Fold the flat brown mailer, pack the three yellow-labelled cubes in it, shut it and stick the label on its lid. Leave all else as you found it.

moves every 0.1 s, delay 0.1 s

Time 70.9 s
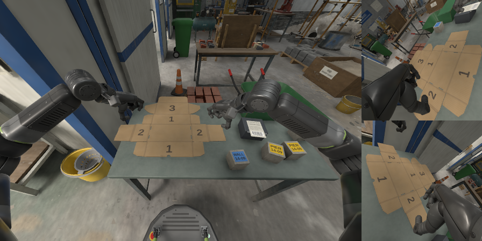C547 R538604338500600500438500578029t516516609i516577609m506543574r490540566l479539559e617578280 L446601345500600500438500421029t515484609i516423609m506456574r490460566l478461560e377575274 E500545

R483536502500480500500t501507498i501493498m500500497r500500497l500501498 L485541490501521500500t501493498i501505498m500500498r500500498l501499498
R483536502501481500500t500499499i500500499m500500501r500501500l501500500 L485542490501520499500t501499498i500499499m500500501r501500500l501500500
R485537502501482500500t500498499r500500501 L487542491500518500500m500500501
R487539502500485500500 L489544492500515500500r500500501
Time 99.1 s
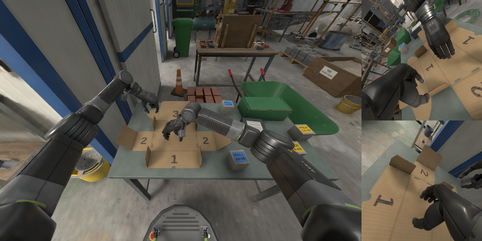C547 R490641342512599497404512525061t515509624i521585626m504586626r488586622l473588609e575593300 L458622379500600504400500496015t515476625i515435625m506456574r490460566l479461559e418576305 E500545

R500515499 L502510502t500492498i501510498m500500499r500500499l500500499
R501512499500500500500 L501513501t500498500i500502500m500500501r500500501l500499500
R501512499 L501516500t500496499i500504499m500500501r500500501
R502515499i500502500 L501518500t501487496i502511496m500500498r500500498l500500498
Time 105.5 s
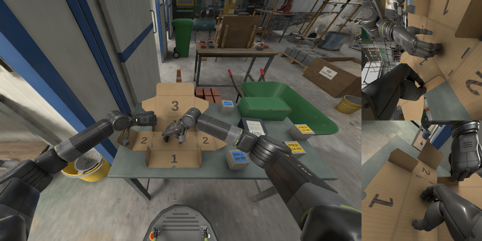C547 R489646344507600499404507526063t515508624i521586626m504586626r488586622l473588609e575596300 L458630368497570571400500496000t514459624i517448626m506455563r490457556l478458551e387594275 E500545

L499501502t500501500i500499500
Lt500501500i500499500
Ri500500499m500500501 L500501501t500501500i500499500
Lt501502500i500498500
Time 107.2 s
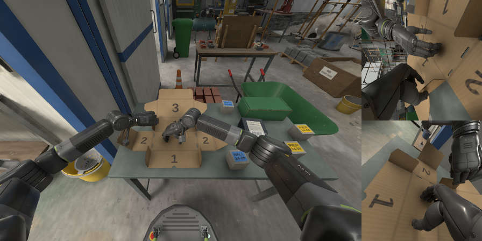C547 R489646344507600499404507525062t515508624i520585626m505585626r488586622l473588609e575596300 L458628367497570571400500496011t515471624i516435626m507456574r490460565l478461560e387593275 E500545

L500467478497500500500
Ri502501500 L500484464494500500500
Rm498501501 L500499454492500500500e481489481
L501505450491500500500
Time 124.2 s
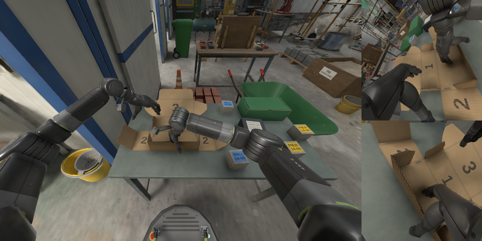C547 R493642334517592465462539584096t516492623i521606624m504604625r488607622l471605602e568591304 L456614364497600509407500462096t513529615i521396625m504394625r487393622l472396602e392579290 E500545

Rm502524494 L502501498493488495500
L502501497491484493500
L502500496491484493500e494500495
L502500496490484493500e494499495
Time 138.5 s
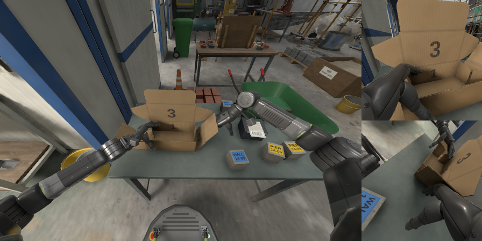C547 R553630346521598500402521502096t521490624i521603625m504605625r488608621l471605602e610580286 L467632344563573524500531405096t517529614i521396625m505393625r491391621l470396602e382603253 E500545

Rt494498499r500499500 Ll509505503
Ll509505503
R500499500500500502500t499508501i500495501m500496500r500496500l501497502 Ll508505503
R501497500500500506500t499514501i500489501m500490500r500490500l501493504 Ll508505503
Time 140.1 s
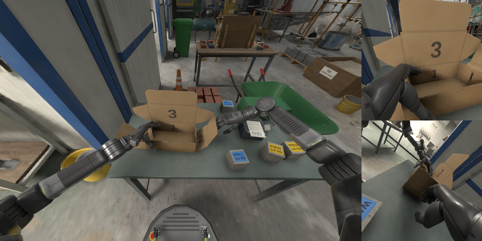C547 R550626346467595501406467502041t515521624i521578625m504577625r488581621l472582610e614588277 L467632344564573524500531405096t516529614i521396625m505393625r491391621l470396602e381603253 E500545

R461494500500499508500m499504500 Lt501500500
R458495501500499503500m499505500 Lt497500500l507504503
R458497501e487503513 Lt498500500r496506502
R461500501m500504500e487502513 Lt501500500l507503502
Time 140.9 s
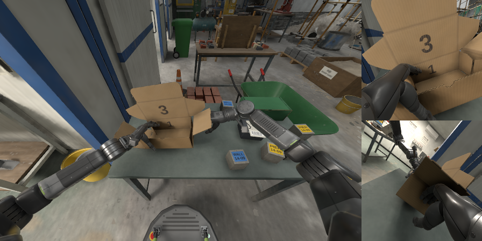C547 R523626347457590501410457502050t515514624i521580626m504577625r488580621l472582610e603594284 L467633343564573524501531405096t516529614i521396625m505393625r489391621l472398604e381603253 E500545

R488512501500500484500 Lt501500500r502500500l499497499
R495512500500500482500m500502500 Lt500498502i500498499r502496499
R497513499500500483500m500497500 Lt497490506m499501500r501497499l497497499
R496513499500500483500m500496500 Lt498487507r499499499
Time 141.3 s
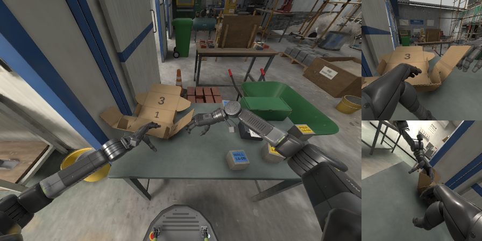C547 R518632347477597500403477502054t515514624i521580626m504585626r488581621l472582610e600590289 L468633343564573522500530404096t516528615i521396625m505393625r489393622l473398603e382602253 E500545

R497511500500500485500m500496500 Lt500489506i500497499
R497506500500500491500 Lt501493503i500497499r499500500
hold
R501499499 Lt500497501
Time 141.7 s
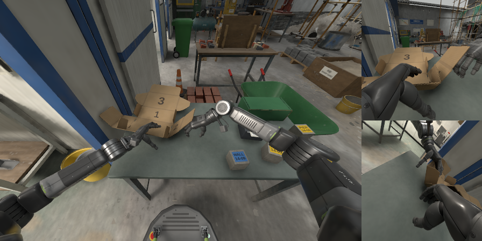C547 R518636347493600500400493502052t515514624i521580626m504581626r488581621l472582610e598588293 L468633343564573522500529404096t515515622i521396625m504394625r488393621l472395602e382602253 E500545

hold
hold
hold
hold
R501498498
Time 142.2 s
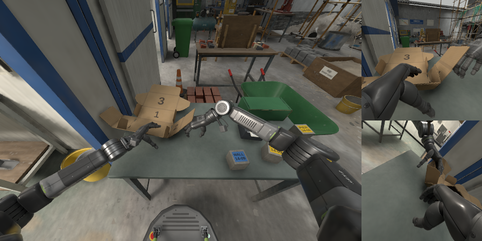C547 R518636347493600500400493502052t515514624i521580626m504581626r488581621l472582610e598588293 L468633343564573522500529404096t514513623i521396625m504394625r488393621l472395602e382602253 E500545

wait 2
R500499499
hold
R501499499t500498500i500501500m500501500r500501500l500502500 Lt501496501i500502500m500502500r499502500l500501501
R515497498t500494500i500505500m500505500r500505500l500505500 Lt500493502i500505501m500506500r499505500l501504502
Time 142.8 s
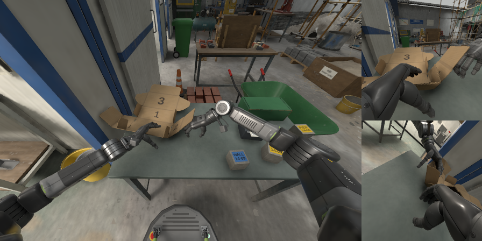C547 R518635346493600500400493502053t515513624i521581626m504581626r488582621l472584610e598588292 L468633343564573522500529404096t515511623i521399626m504395625r488394622l472396602e382602253 E500545

R534494497t500495500l500505500 Lt500492501i500504500r500505500
R547491496 Lt500494501i500500499m500506500r500505500l500504502
R548490495e527489482 L501499499i500497498m500506500r500505500l500505502
R540482495500501499500l500501499 Li500496498m500506500r500505500l499505502
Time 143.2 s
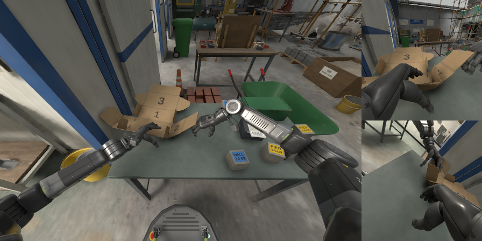C547 R535632345493600500400493502062t515509624i521585626m504585626r488586621l472588610e607586287 L468634343564573522500529404084t515503626i521405627m504403625r487401622l473407608e381602253 E500545

R529472495500503498500l500502499 Li500491497m500506500r500505500l500505502
R514460494499504496500l500500499 Lt500500499m500505501r500505500l499506501
R503449495499505495500l500499500 Lt500497499m500505500r500505500l500504500
R495443495499507495500 Lm500505500r500505500l500502500
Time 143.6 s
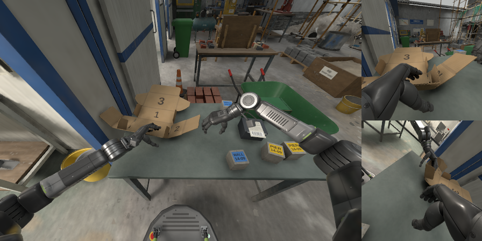C547 R541619344497600500400497507062t515508624i521585626m504586626r488586621l472588609e613578284 L468634343564573522500529404082t515502625i521401626m504409625r488407621l473416611e381602253 E500545

R491442496499508494500 Lt500496500m500505500r500505500l499498499
R487442497499510494500e495470515 Lt500494500m500505500r500505500l499497498
R484444499499511494500 Lt500494500m500505500r500505500l499496498
R488461500499508495500 Lt500495500m500505500r500505500l499492498
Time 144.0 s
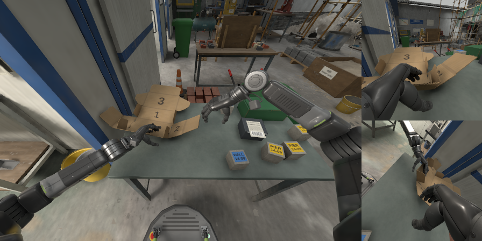C547 R537597343505600499402505520062t515508624i521585626m504586626r488586621l472588609e612567289 L468634343564573522500529404072t515495624i521400626m504416625r488413621l473418611e382602253 E500545

R493481499 Lt500495500m500505500r500505500
L500500500t500495500m500505500r500505500
Lt500495500m500505500r500505500
Lt500495500m500505500r500505500
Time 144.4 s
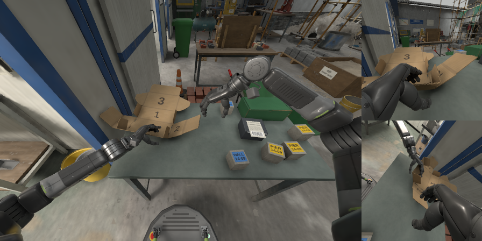C547 R535592343507600498403508523062t515508624i521585626m504586626r488586621l472588609e610565291 L468634343564573522500529404064t515489624i521400626m504422625r488420621l472410609e382603253 E500545

Lt500496500m500505500r500505500
L500499499t500496500m500505500r500505500
Lt500496500m500505500r500505500
Lm500505500r500505500
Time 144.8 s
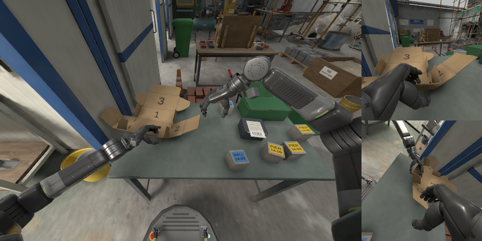C547 R535592343507600498403507523062t515508624i521585626m504586626r488586621l472588609e610565291 L468634343564573522500529404055t515484624i521400626m504428625r488426622l472410609e382603253 E500545

Lt500497500m500505500r500505500
Lt500497500m500505500r500505500
Lt500497500m500505500r500505500
Lt500497500m500505500r500505500
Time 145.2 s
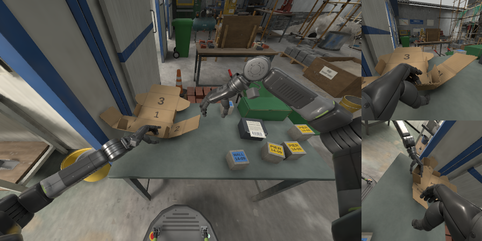C547 R535592343507600498403507523062t515508624i521585626m504586626r488586621l472588609e610565291 L468634343564573522500529404048t515480624i521400626m504436625r488433622l472410609e382603253 E500545

Lt500497500m500505500r500505500
Lt500497500m500505500r500505500
Lt500497500m500505500r500505500
Lt500497500m500505500r500505500
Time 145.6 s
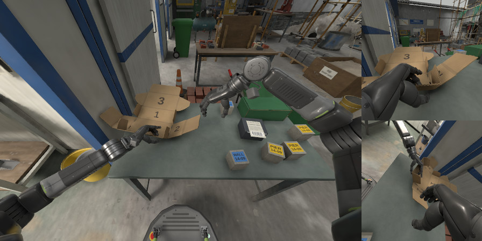C547 R535592343507600498403507523062t515508624i521585626m504586626r488586621l472588609e610565291 L468634343564573522500529404041t516477624i521400626m504442626r488440622l472410609e382603253 E500545

L500500499t499497500m500505500r500505500
Lt499497500m500505500r500505500
Lt500497500m500505500r500505500
Lt500497500r500506500
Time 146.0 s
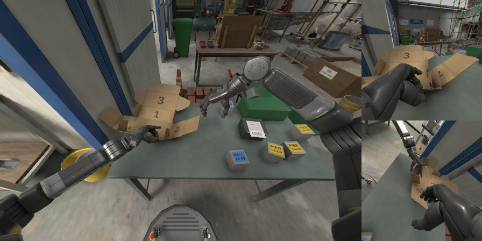C547 R535592343507600498403507523062t515508624i521585626m504586626r488586621l472588609e610565291 L468634343564573522500529404035t515474624i521400626m504448626r488445622l472410609e382603253 E500545

Lt500497500
Lt500499499i500497499m500501499r500492500
Lt501488497i500503501m500504498r500481499
Lt502478493i500509502m500506497
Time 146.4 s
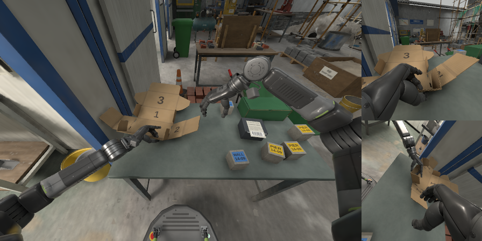C547 R535592343507600498403507523062t515508624i521585626m504586626r488586621l472588609e610565291 L468634343564573522499530404031t515471624i520401626m504450625r488438622l472410609e382603253 E500545

L500498498t503475491i500512502m500507496l500501500
L500497497t503480492m501509495
Lt503483493i500506500m502514493r500504499l500501500
Lt502485494i500503500r500504499l500502501
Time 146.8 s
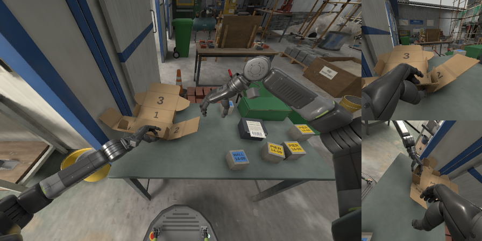C547 R535592343507600498403507523062t515508624i521585626m504586626r488586621l472588609e610565291 L468634343564573522499530405018t515463622i520414628m503447626r487429621l472411609e382602253 E500545

Lm502515493
Lt503484494i500501500m504515493r501502500
R500499500 Ll501499500
R486502505500502500500 Lt500484494r500502500
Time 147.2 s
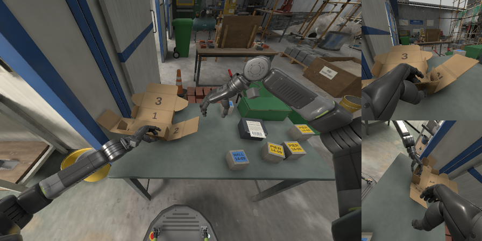C547 R535592343507600498403507523062t515508624i521585626m504586626r488586621l472588609e610565291 L468634343564573522499530405017t516464622i520416628m504449626r488433621l473413610e381602253 E500545

R466507512500503500500
R450511517500504499500 Lt501483494
R446512519500505499500 Lm501515492
R445512519500505499500e457499526
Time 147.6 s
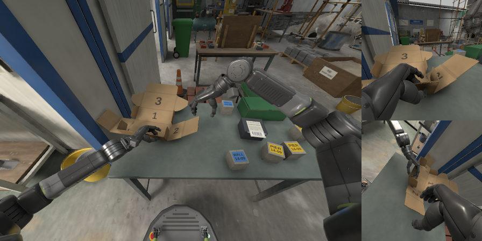C547 R516597350508600497405509529062t515508624i521585626m504586626r488586621l472588609e598566300 L468634343564573522499530405016t516464623i520416628m504449626r488434621l473413610e382602253 E500545

R447511518500505499500
R448511518500505499500
R447512518501505499500 Li500501500m502516491r500501500
R447512518501505499500
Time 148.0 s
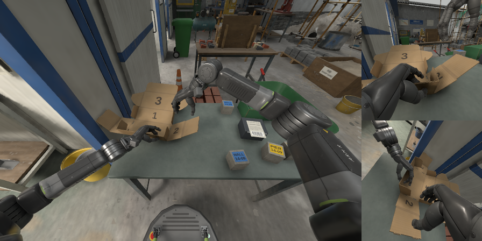C547 R498601356510599496406510534062t515508624i521585626m504586626r488586621l472588609e579566309 L468634343564573522499530405016t516464623i520416628m503449626r488434621l473413610e382602253 E500545

R447512518501505499500
R448512518500505499500
R449513518500505500500 Lt501483493m503517490
R456518515500504500500e447497501
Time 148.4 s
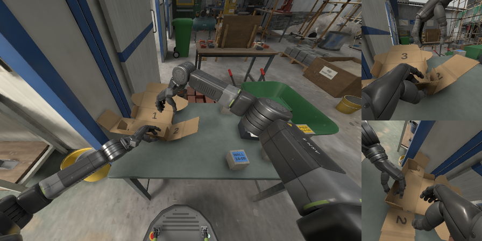C547 R475607364511599494409512541062t515508624i521585626m504586626r488586621l472588609e557566312 L468634343564573522499530405016t515464623i520417628m503449626r488434621l473413610e382602253 E500545

R465525512501503500500e457497498
R479534508e472499497
R490541505501501500500e482508496
R499547502e490518495 L502500499
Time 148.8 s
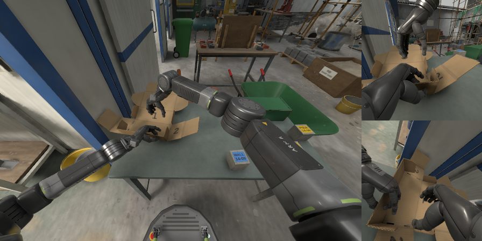C547 R467619367512599494410513542062t515508624i521585626m504586626r488586621l472588609e544566311 L468634343564573522499530405016t515464623i520417628m504449626r488434621l473413610e382603253 E500545

R501550500e491525494
R501547499e491524493 L501500499t500484494m502518490
R501542499e489522492 L500501499
R501531499 L500501499
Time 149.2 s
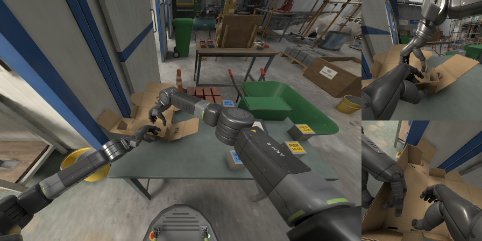C547 R467637367511599494410513543062t515508624i521585626m504586626r488586621l472588609e540574308 L468634342564573522499530405016t515464623i520417628m504450626r488434621l473413610e382603252 E500545

R501522499 L501502499
R501516499 L501502499
R501513499 L501503500
R505509497 L506502498
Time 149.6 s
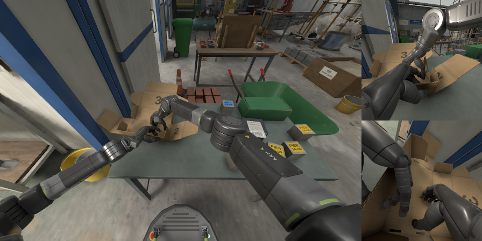C547 R467645367511599495410512542062t515508624i521585626m504586626r488586621l472588609e537579307 L468635343564573522499530405016t515464623i520417628m504450626r488434621l473413610e383603252 E500545

R513505495 L513500496500499500500
R523504492500498500500i500501500 L524498492500498500500
R532504489499497499500 L534498490499497500500t501483494m502518489
R539503487499497499500i500502500 L540498488499496500500
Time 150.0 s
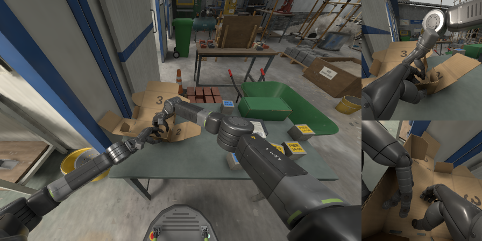C547 R473646365510599496409511541062t515508624i521585625m504586625r488586621l472588609e548581308 L476636341564574524501530404016t514464623i520417628m504450626r488434621l473413610e389610252 E500545

R541503487499497498500 L541497487500496500500
R541503487499497498500m500499500 L540498487500496499500
R539503487499497498500 L540498487500497499500e535524498
R539503487499497499500m500498500 L540498488500497500500i500501499m502519488r500501500
